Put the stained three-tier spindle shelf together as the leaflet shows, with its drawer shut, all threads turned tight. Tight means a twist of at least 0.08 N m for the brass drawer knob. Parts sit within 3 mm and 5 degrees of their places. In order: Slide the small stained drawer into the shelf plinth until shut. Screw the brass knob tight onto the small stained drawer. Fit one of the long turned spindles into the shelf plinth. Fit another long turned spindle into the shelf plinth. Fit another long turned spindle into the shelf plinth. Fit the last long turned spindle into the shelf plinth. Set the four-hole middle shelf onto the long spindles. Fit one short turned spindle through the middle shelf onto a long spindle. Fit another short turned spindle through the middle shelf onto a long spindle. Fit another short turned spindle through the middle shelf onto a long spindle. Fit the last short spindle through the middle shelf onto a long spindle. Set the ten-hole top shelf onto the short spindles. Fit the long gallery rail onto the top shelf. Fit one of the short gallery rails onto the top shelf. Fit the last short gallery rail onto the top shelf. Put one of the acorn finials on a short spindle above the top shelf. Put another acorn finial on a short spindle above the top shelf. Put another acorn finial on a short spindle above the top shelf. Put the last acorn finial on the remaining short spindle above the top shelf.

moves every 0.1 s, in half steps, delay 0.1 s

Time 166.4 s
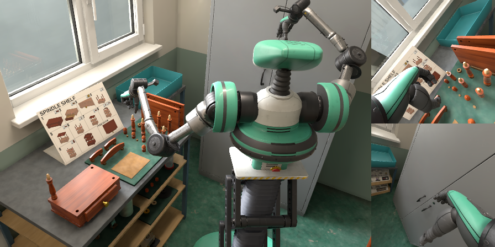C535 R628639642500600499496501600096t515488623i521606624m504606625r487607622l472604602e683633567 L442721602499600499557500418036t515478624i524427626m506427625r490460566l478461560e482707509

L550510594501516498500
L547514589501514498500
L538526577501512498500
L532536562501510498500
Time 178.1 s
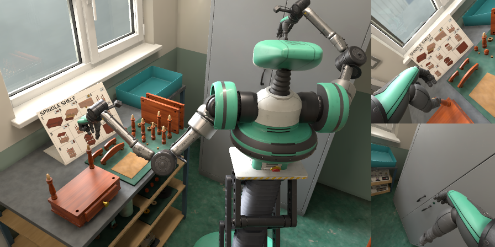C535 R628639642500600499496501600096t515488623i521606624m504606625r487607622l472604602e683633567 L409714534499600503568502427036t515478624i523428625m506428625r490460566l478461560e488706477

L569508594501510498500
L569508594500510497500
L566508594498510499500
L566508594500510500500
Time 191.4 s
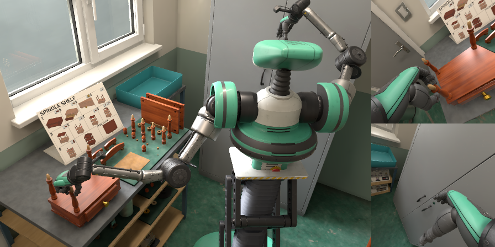C535 R628639642500600499496501600096t515488623i521606624m504606625r487607622l472604602e683633567 L401730458497600504587504451021t516468622i524430624m504434623r490460566l478461560e498707465

L502456501t500505500m500497500
L503440503t499508501m501496501
L507434513500502500500t499508502i500500501m502496502
L516440528501504498500t499506502i500500501
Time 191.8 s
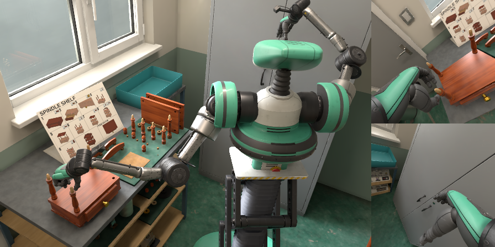C535 R628639642500600499496501600096t515488623i521606624m504606625r487607622l472604602e683633567 L402721459497600504587504451030t516474623i524428624m504430624r490460566l478461560e497705463

L528458551501506498500i500500501
L539476570500508500500t500502500m501499500
L548494587500510500500t500501500
L552502595500512500500
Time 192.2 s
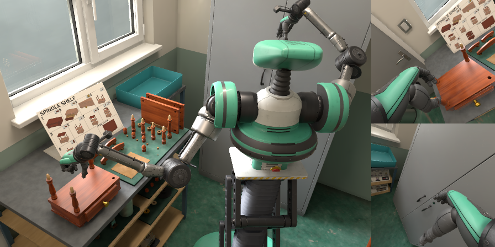C535 R628639642500600499496501600096t515488623i521606624m504606625r487607622l472604602e683633567 L408713470497600503585504447036t515479624i524428626m506428625r490460566l478461560e499706464

L554506599501512498500
L555506601501512498500
L555506601500512497500
L555506601500512497500
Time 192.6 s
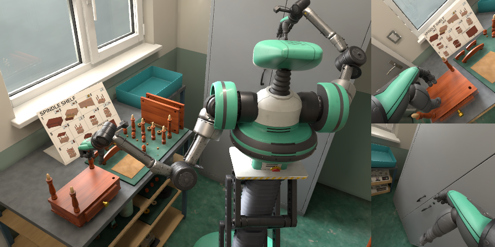C535 R628639642500600499496501600096t515488623i521606624m504606625r487607622l472604602e683633567 L421714493498600503580504440037t515479624i524428626m506427625r490460566l478461560e507715469

L555506601501512498500
L555506601501512498500
L554506599501512498500
L554506599500512500500e513520528
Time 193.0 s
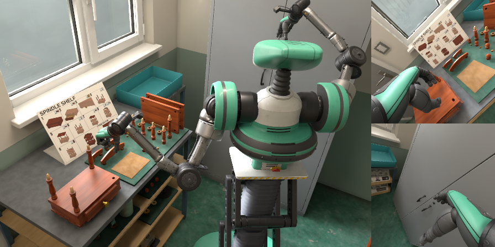C535 R628639642500600499496501600096t515488623i521606624m504606625r487607622l472604602e683633567 L431715511498600503575503434037t515479624i524428626m506427625r490460566l478461560e510719473

L554506599500512500500e510518529
L556506599501512498500
L555506598501512498500
L555506598500512500500
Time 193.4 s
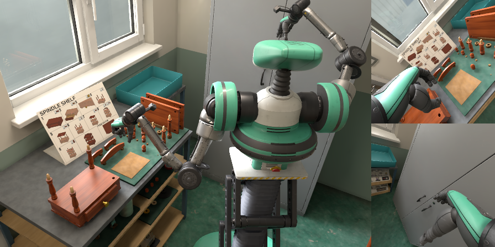C535 R628639642500600499496501600096t515488623i521606624m504606625r487607622l472604602e683633567 L444717533499600502569503427037t515479624i524428626m506427625r490460566l478461560e513723479

L554504599500512500500
L554504599500512500500
L554504599501512498500
L555504598501512498500
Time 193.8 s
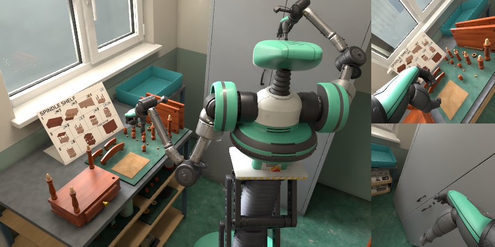C535 R628639642500600499496501600096t515488623i521606624m504606625r487607622l472604602e683633567 L455718554499600502562502422037t515479624i524428626m506427625r490460566l478461560e511724484

L555504598500512500500
L555506598500512500500
L555506598501512498500
L552504598501512498500
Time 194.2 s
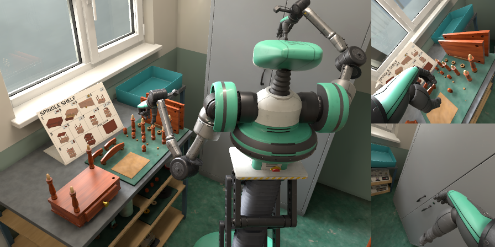C535 R628639642500600499496501600096t515488623i521606624m504606625r487607622l472604602e683633567 L466719572499600501557501418037t515479624i524428626m506427625r490460566l478461560e507724490

L552504598500512500500
L555506598500512500500
L553510594501510498500
L549514588501510498500
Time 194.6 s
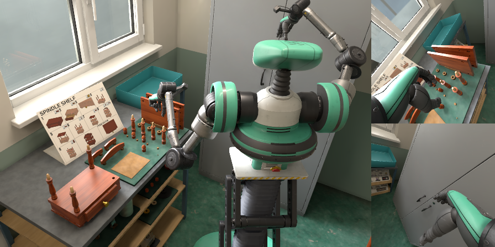C535 R628639642500600499496501600096t515488623i521606624m504606625r487607622l472604602e683633567 L478720594500600500549500413037t515479624i524428626m506427625r490460566l478461560e502722506

L541524577501510498500
L532536562500508500500
L523544544
L517546529503504500500
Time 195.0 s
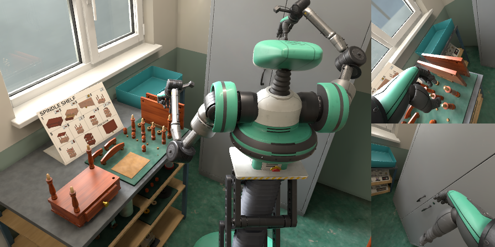C535 R628639643500600499496501600096t515488623i521606624m504606625r487607622l472604602e683633567 L485726607500600499544500410037t515479624i524428626m506427625r490460566l478461560e502722513

L509538515
L503528505
L500514500500500500500
hold
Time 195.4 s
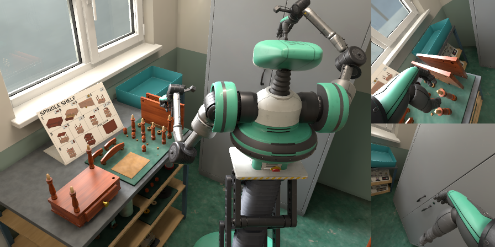C535 R628639642500600499496501600096t515488623i521606624m504606625r487607622l472604602e683633567 L487733610500600500543500410037t515479624i524428626m506427625r490460566l478461560e504723512

hold
L500500500
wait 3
L498506499
L498514499
L497528500500498500500
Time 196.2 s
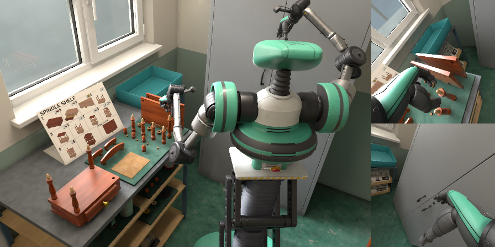C535 R628639642500600499496501600096t515488623i521606624m504606625r487607622l472604602e683633567 L487734610500600500543500410037t515479624i524428626m506427625r490460566l478461560e504723512

L497536500
L498540499
L498538499
L500530500
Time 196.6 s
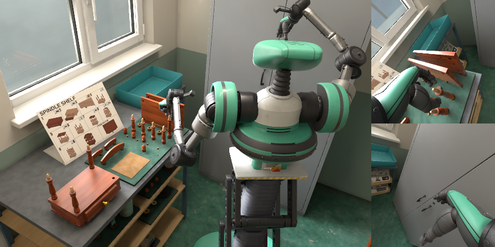C535 R628639642500600499496501600096t515488623i521606624m504606625r487607622l472604602e683633567 L486741609500600500544500410037t515479624i524428626m506427625r490460566l478461560e506724509

L500520500
L500510500
hold
hold
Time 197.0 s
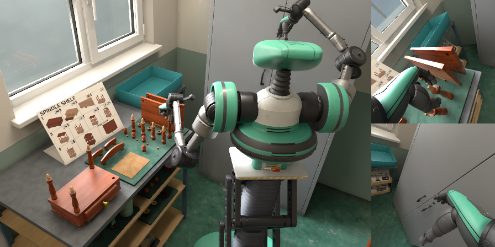C535 R628639642500600499496501600096t515488623i521606624m504606625r487607622l472604602e683633567 L486745610500600500544500410037t515479624i524428626m506427625r490460566l478461560e507725508

hold
Lt500497501i498502501m499502501
Lt500492499i499504499m499504499
Lt501490498i500504499m499504499
Lt501490498i500504499m499504499
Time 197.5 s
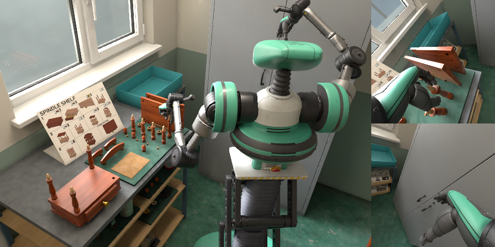C535 R628639642500600499496501600096t515488623i521606624m504606625r487607622l472604602e683633567 L486745610500600500544500410029t515474624i523431625m505430625r490460566l478461560e507725508

Lt502491498i500504499m499504499
Lt501491498i500504499m499504499
Lt501491497i500504499m500504498
Lt501491497m500504498
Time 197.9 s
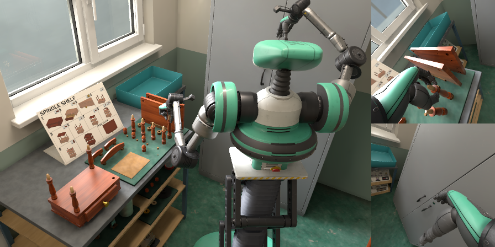C535 R628639642500600499496501600096t515488623i521606624m504606625r487607622l472604602e683633567 L486745610500600500544500410018t516466622i523433625m504434624r490460566l478461560e507725508

hold
Li499505499
Lt500493498
hold
L500498500
L500490500
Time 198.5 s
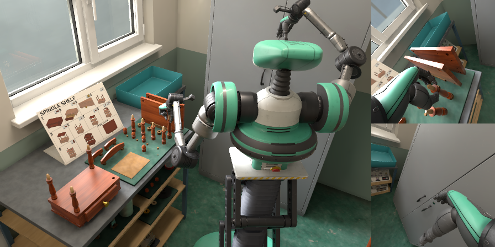C535 R628639642500600499496501600096t515488623i521606624m504606625r487607622l472604602e683633567 L486745610500600500544500410017t516465622i523433625m504435623r490460566l478461560e507725508

L500476500
L500454500
L498434499
L490418500504498501500
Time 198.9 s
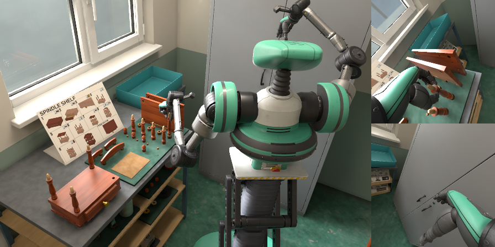C535 R628639642500600499496501600096t515488623i521606624m504606625r487607622l472604602e683633567 L486741610500600500544500410017t516465622i523433625m504435623r490460566l478461560e506724509

L481414498513496503500
L470418496522494505500
L459426490526492506500
L451436481528490507500
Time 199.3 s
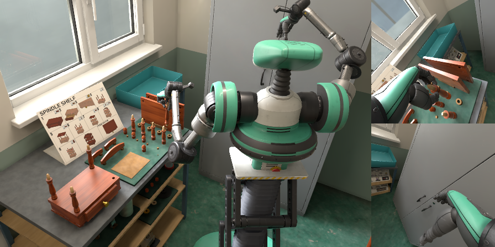C535 R628639643500600499496501600096t515488623i521606624m504606625r487607622l472604602e683633567 L483724610498600509546509412017t516465622i523433625m504435623r490460566l478461560e503723512

L449444471526490506500
L450456460525490504500
L449466449523492503500
L450480434519494502500
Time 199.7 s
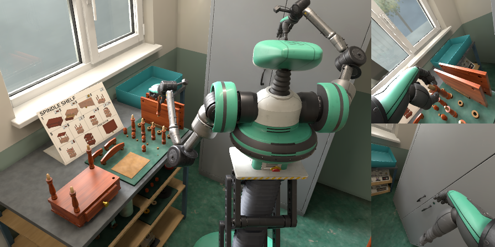C535 R628639642500600499496501600096t515488623i521606624m504606625r487607622l472604602e683633567 L472712605493596527551527419017t516465622i523433625m504435623r490460566l478461560e504724507

L449488423516494500500
L449500413511496499500
L447508406510498498500
L448512402508498496500
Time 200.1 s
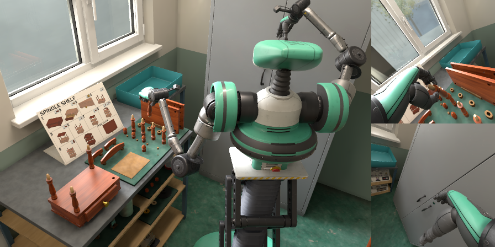C535 R628639642500600499496501600096t515488623i521606624m504606625r487607622l472604602e683633567 L460709588492592539554537425017t516465622i523433625m504435623r490460566l478461560e511725491

L448512399507496495500
L449512397505496497500
L451512399505498497500
L452510400501498496500
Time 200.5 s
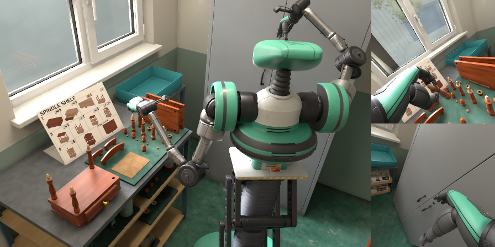C535 R628639642500600499496501600096t515488623i521606624m504606625r487607622l472604602e683633567 L450711570493590543557539428017t516465622i523433625m504435623r490460566l478461560e516725482

L454508401498496496500
L456504401492494494500
L461500402487494494500
L465496403481492495500
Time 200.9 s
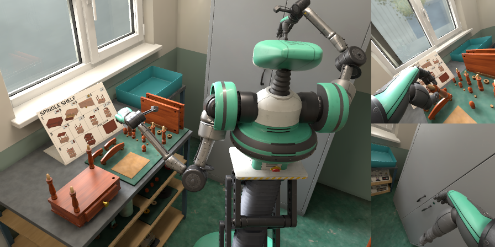C535 R628639642500600499496501600096t515488623i521606624m504606625r487607622l472604602e683633567 L440713547496591542561536429017t516465622i523433625m504435623r490460566l478461560e516721472

L470494404477492494500
L471490405471490495500
L473490406467490494500
L476494414467490494500
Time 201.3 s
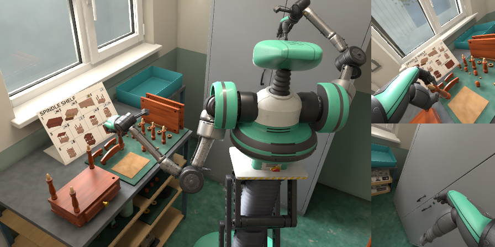C535 R628639642500600499496501600096t515488623i521606624m504606625r487607622l472604602e683633567 L433712526497597525566521428017t516465622i523433625m504435623r490460566l478461560e512714463

L480502425469492493500
L485516439475494496500
L488526452480494497500
L492540468486496499500
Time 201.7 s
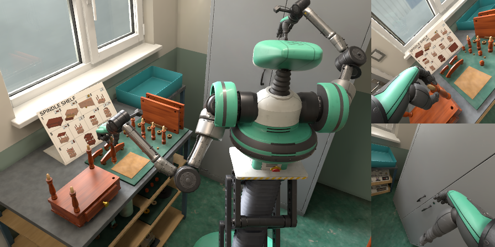C535 R628639642500600499496501600096t515488623i521606624m504606625r487607622l472604602e683633567 L429713512499600507570505429017t516465622i523433625m504435623r490460566l478461560e509709459

L495546481491498498500
L499542492
L500530497
L500514500
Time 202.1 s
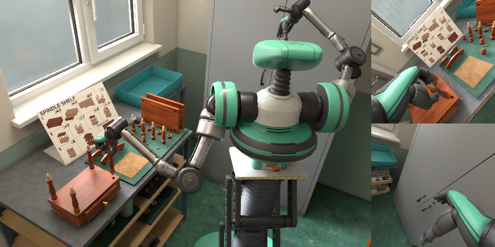C535 R628639642500600499496501600096t515488623i521606624m504606625r487607622l472604602e683633567 L428722507501600500571499430017t516465622i523433625m504435623r490460566l478461560e512709457

L500504500499500502500
hold
hold
hold
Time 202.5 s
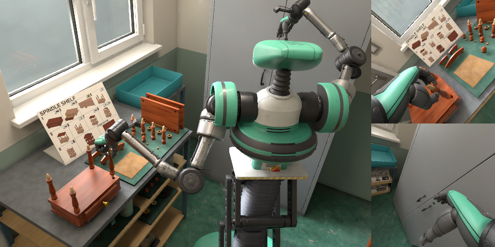C535 R628639642500600499496501600096t515488623i521606624m504606625r487607622l472604602e683633567 L428723507500600499571499430017t516465622i523433625m504435623r490460566l478461560e513710457

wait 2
L500500500503500500500
L501504498
L503508497504500501500
L503510497506500499500
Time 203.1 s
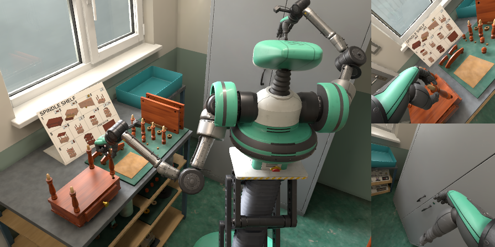C535 R628639642500600499496501600096t515488623i521606624m504606625r487607622l472604602e683633567 L428724507500600501571501430017t516465622i523433625m504435623r490460566l478461560e514710458

L503510497506500499500
L501510496506500499500
L500510497
L498508499
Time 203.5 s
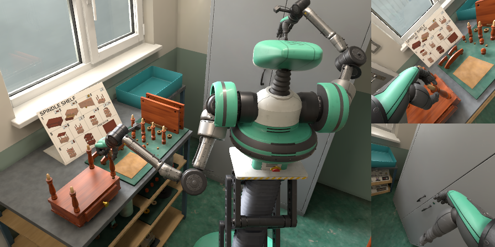C535 R628639642500600499496501600096t515488623i521606624m504606625r487607622l472604602e683633567 L428727506501600505571503430017t516465622i523433625m504435623r490460566l478461560e516712458

L499506502
L500506500
L500506500
L500506500
